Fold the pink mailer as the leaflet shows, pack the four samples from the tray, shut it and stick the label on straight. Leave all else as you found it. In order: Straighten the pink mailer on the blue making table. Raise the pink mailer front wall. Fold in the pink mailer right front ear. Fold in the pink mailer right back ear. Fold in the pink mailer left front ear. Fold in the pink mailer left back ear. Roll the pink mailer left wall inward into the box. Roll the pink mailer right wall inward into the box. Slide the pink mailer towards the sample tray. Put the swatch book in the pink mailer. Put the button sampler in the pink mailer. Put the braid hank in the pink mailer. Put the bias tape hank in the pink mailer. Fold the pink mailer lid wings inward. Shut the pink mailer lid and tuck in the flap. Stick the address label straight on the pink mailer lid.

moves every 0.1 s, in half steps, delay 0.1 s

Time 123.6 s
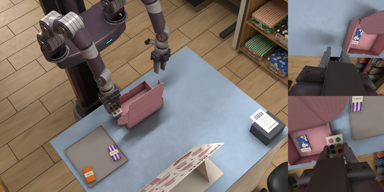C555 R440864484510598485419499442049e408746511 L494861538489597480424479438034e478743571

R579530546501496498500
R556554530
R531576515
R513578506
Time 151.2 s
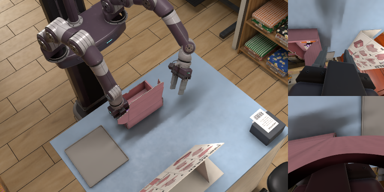C555 R448880477509599493420504440013e416763503 L514852497474581448557469424056e490758562

L473500530499502504500
L471502526501502506500
L468504520501502508500
L461506517503504513500
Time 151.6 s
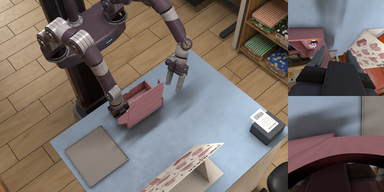C555 R448880477509599493420503440013e416763503 L509852503472580447557470424070e489755565

L457504509502504514500
L456504498500504516500
L452502487496504515500
L447500480494504513489
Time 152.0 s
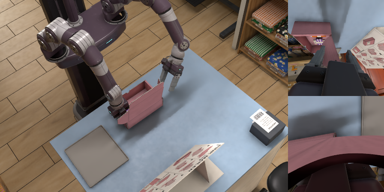C555 R448880477509599493420503440013e416763503 L501853505463577449558477422070e489755564

L451500478496502512500
L461502479500502510473
L469504485504502511500
L469510493507502508489
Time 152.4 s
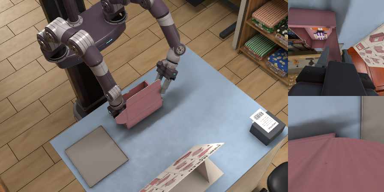C555 R447880476509599493420503440013e416763503 L492853500456572447559479422033e487757561

L474512497505502504500
L484506500502500501493
L491500505
L494500508
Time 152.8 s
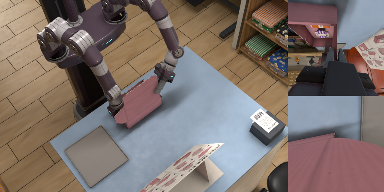C555 R447880477509599493421503438013e416763503 L488855499452572450560484421016e486758559

hold
hold
L496500502
hold
R500498500503504500527
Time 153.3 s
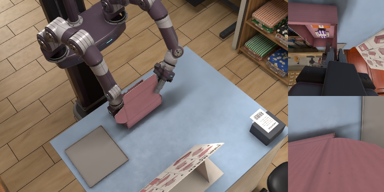C555 R448880477509599493422503438013e416763503 L487855500452572450560484421016e486758559

R502498501503500500500
R500498503503496503500 L499500502501500498503
R499498504502496501500
R494496508 L499498502498500499497
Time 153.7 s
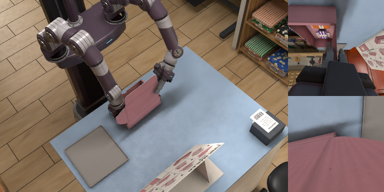C555 R448880477509599494423503436040e416763503 L487855500452572450559485421019e486758559

R472484534 L499496502
R449468559 L499496502500500500491
R448442558501502498500
R456428539506508499500 L499498502498500499508
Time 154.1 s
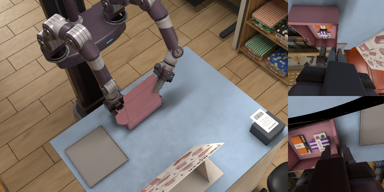C555 R441875485509599494423504436040e414757506 L487855500452572450559485421010e486758559

R456440500514524498500
R451460468524544496500
R451470453531552494500
R453470450530554491500
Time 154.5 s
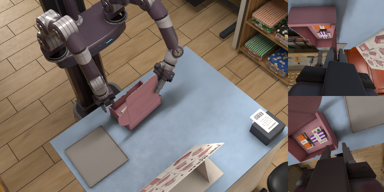C555 R431864483512599504411513457040e403747507 L487855500452572450559484421018e486758559

R459470452528554491500
R471474453523554490460
R494480454518556487500 L497498503
R512484453515556484500
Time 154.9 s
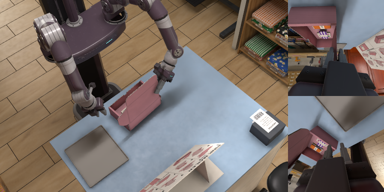C555 R424858472525595516403525500013e392746499 L487855500452572450559484421018e486758559

R519484454514556483500
R519484454514558483500
R521484452511558483500
R522484454511556483500
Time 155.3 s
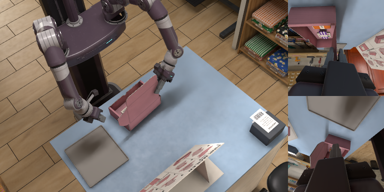C555 R429854461543589513417534543000e387748494 L487855500452572450559484421018e486758559

R530486457513548484500
R541488461513538487500
R562492478511522493500
R577496498511506496500
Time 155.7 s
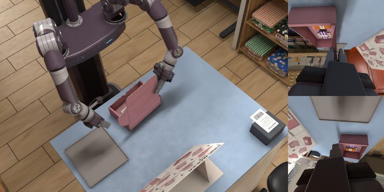C555 R437852452555584506439535571000e387751491 L487855500452572450559484421018e486758559

R572498519510498498500
R555496534508496496500
R532498531505498497500
L496498502500500500500
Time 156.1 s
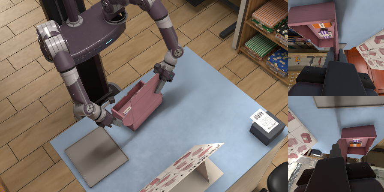C555 R450851456556582512440531574000e394754491 L487855500452572450559484421018e486758559

hold
hold
R491498492
R484498479500496500500
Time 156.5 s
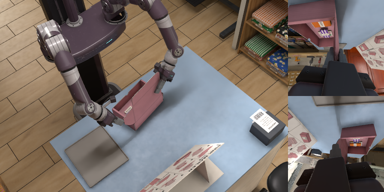C555 R450851456556582512440531574000e395754491 L487855500452572450559484421018e486758560

R495500471497490500500
R516500467494482501500
R532500467492478501500
R536498468492480501500
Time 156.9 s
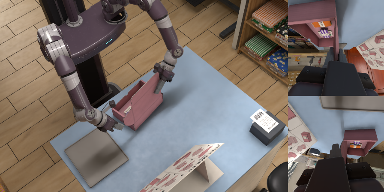C555 R452851449555582515433532567000e395758487 L487855500452572450559484421018e486758559

R524498480494488501500
L499498502
hold
hold
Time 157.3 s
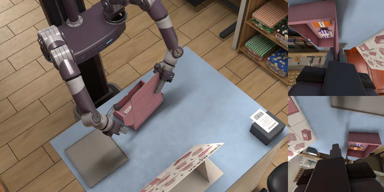C555 R456852446553583517428534561000e398763485 L487855500452572450559485421018e486758559

hold
hold
R500498503
R502498504
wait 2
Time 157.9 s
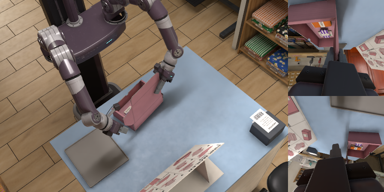C555 R456852446553583517428534561000e398763485 L487855500452572450559485421018e486758559

hold
B500499501
R495498503 B500497504
R490498502500502500500 L498498499500504500500 B500494508
R487498503500504500500 L495498496 B501491511
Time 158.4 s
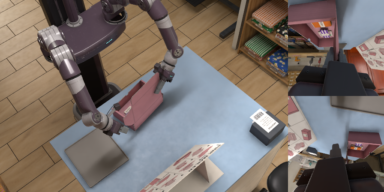C555 R456852446553583517428534560000e398763485 L487855500452572450559485421018e486758559

R485498503500506500500 L495498496500506497500 B501489514
R483498501500508500500 L497498495500508497500 B501488517
R483498504500508500500 L495498496500508500500 B501486518
R483498507500506500500 L496498496500506500500 B501486518
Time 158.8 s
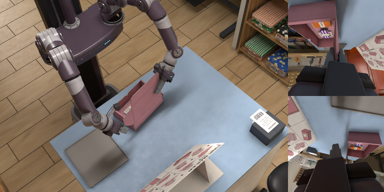C555 R456851446553583517428534561000e398761483 L487855500452572450559484421018e484759559

R482498505500506500500 L496498496499506499500 B501486518
R485498505500506500500 L497498497499506499500 B501487517
R489498503500506500500 L497498497500506500500 B500489514
R490498504 B500492511
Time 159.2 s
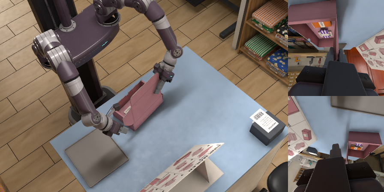C555 R456851445553583517428534560000e397758480 L487855500453572450559484421018e481760559

R493496504499502501500 L499498501500502500500 B500495508
hold
R500498506500500500500
hold
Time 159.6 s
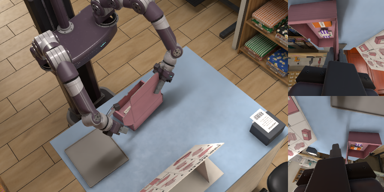C555 R456851446553583517428534560000e397757479 L487855500452573450560485421018e480761559

R499498501
hold
hold
hold
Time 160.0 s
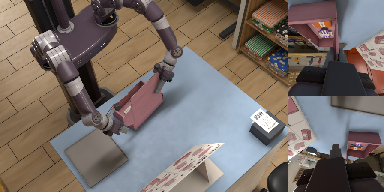C555 R456851446553583517428534560000e397757479 L487855500452572450560485421018e480761559

R508498517503500500500 L501498510501488501500
R518498533506500497500 L505498517503476503500
R522498537506500497500 L505498520504472504500
R522498534507500499500 L504498518504474504500
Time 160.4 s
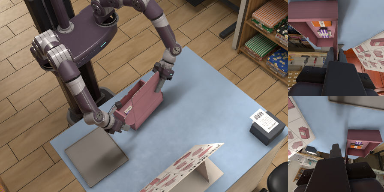C555 R459852450554582519428533561000e398757480 L488855502457573446568487428018e480759560

R514498523 L503498511503484503500
L500500506
hold
hold
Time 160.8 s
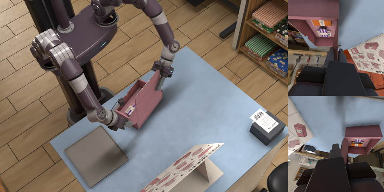C555 R461852454554581522428531562000e400757481 L488855504461573444575490435018e479757562

R531492501500488500540 L501498516499488499491
R558486500500478500540 L504498530499476499491
R534490506501484499540 L505498526500482500494
R497496514503494497530 L503498511500494500494
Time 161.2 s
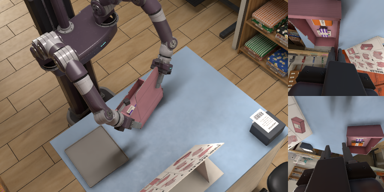C555 R469850454551581527422531555052e404761480 L489855508467573440582490443011e478755565

R477498519504498499500 L499496501500500500495
R471500525506498500500
R474504531510496502500
R481506538513496502500 L503498500499496499500
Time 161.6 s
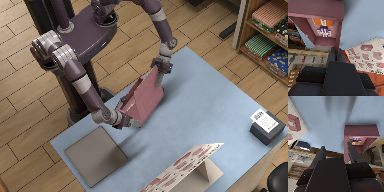C555 R464850458551580531421529554069e402759481 L489855508466573441581490442011e478754565

R491504545516496502500
R499502548516496502500
R513500551514496497500
R523498550511496495486
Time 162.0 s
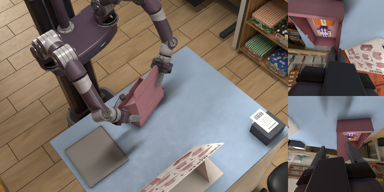C555 R464852467550577541420523555070e403759481 L489855509467573440581490443011e479754566

R523498539510498496500
R519498526508500500500
R517500517507500502500
R514502517507500502476
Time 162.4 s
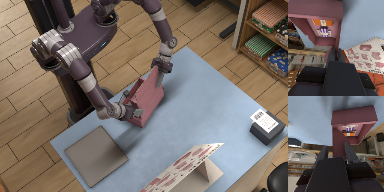C555 R468852474550573547419520555056e406761483 L489855508468573440582490444010e478754566

R511504520506500503500
R507504519504500504490
R501504516
R497504514501500501490
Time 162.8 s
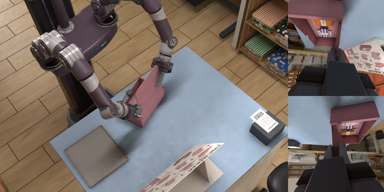C555 R470852476549572549419516556023e408762483 L490855509468573440582490444010e479754566

R498504513500500500490
R500506511500498500493
R500506511500498500493
hold
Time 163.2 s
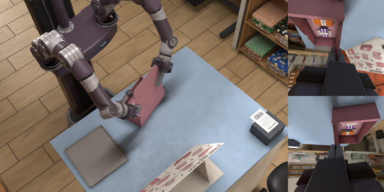C555 R470852477549572549419517556006e408762483 L489855509467573440581489442011e479754566

hold
Re514492497
Re514492497
Re514492497
Re514492497
Re514492497
Re514492497
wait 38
R498506513499498499500 L494498494497494497500
R493508515494498494500 L489500497490494490500
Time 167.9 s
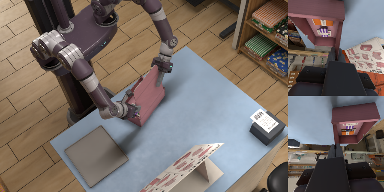C555 R470852477549572549419517556006e408762483 L489855509467573440581489442011e479754566

R490510518490498487500 L486502500488496484500
R488512520489498486500 L484504501486496483500
R487512521489500486500 L483504500486496483500
R487512521489500486500 L483504500486498483500
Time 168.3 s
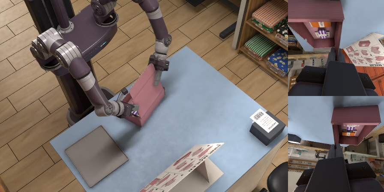C555 R468853478556570544421529554006e406760484 L487856511477571433579474445011e477753567

R487512521489498486500 L483502500486498483500
R485510522490498487500 L482502501486498483500
R487510521493498490512 L484502501488498484510
R493510518 L489500497492496491507
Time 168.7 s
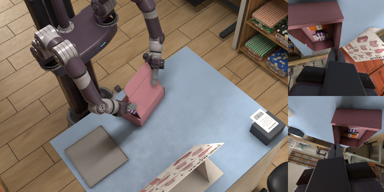C555 R465854480565566538426543552006e402758486 L484857513486567427575459447011e474753569

R497508514 L493500496
L494502497
R500502508500498500500
R500502508
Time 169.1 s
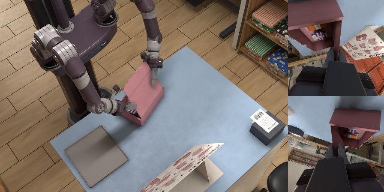C555 R464855481565565538426544551018e402758486 L483857513488565425574456450018e474753569

Re519488488
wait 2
R504502504499494501524 L500502494503500497482
R506502500499490501500 L502500493
R506502500
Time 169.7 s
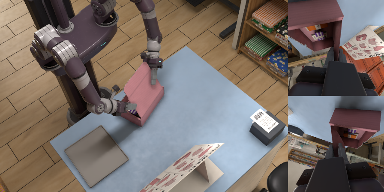C555 R464855481565565539425544550024e402759485 L483857513488565425574456450012e474753569

R503498500500498500500
R508496511
R514496523500500500488
R517496523
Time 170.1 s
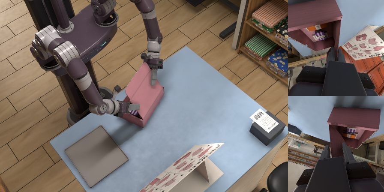C555 R466855482563566541424544548042e404760486 L484857512488565425574456449011e474753569

R514496517500500500488
L500500500
R497502506
hold
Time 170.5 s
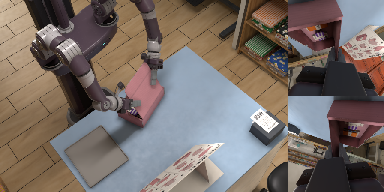C555 R469854485563566541424544547022e405759488 L484857512487565425574456449011e474753569

hold
hold
R497502503500500500490
R497502503500500500490
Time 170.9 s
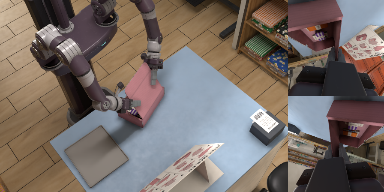C555 R469855485563566541424544547021e405759488 L484857512488565425574456449011e474753569

R496502504501500501493
R496502504501500501493
R497504503501502499495
R497504503501502499495
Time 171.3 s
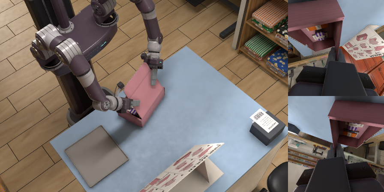C555 R469854485563566541423544546010e405759488 L484857512487565426573456448011e474753569

R497504503503502500495
hold
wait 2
R493500501504506501500 L497498497500500500500
R487498501504510501500 L496498493500504500500
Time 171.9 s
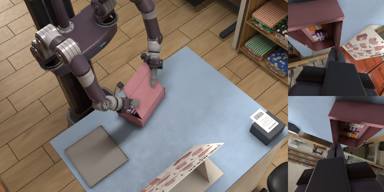C555 R469854485563566541423545546009e405759488 L484857512487565426573456448011e474753569

R483498497503514500500 L495498489500506500500
R479498495503514500500 L492500486500508497500
R477498494503516500500 L490500484500510497500
R477498497503516500500 L492500483500510497500
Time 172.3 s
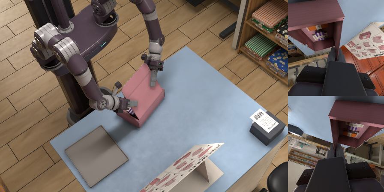C555 R466854484566566536427545552009e403757488 L482857510481566427570457443011e474754567

R480498497503516500500 L493500484500508497500
R483498497503514500500 L493500487500506497500
R487498498503510500500 L496500490500504497500
R492498500503508500500 L496498493
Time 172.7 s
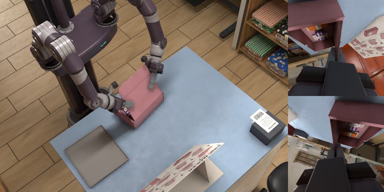C555 R461854483569566530432544559009e400755489 L481857507474566429564457436011e475755565

L499498496500498497500
hold
L500500500
hold
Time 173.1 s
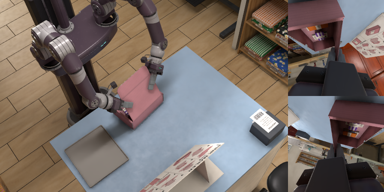C555 R460854482570566528434544560009e399755489 L480857506472566430562457435011e475755564

L500500500499496499515
R499498504 L500502503500492497500
R499498504503504497500 L498504507500488497500
L496504507
L501500510500496497522
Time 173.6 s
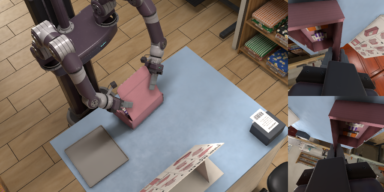C555 R460854483570566528434544561009e399755489 L480858506475566429565456437026e475755565

L521494539503494492500
L540484570507490485512
L542462581514490486500
L537442576521492493460
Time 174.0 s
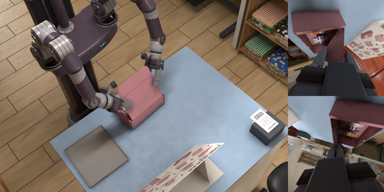C555 R460854483571565528435544562009e399755490 L485856514483569429565454439060e474752570

L533426552525494503460
L529416527527494508461
L527408505523494503500
L519408488516496499500
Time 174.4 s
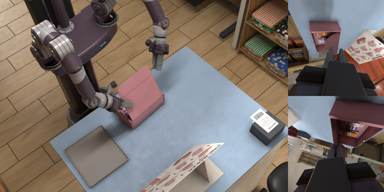C555 R460854483570565527435544562009e399755489 L492841526486580441568464436018e467737580

L491438467
L463472453504500499500
L449490444
L444496442
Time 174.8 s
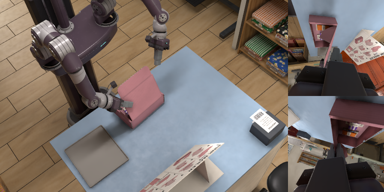C555 R460854483570565528435544562009e399755489 L491828520488584447569469435000e459731580

L443498444499500501500
L442498445
L443498444
L447498448
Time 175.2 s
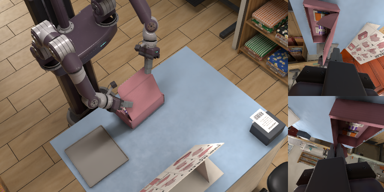C555 R460854483571565528435544562009e399755489 L479828507488584448569469435000e453730574

L467498468
L487496490
hold
hold
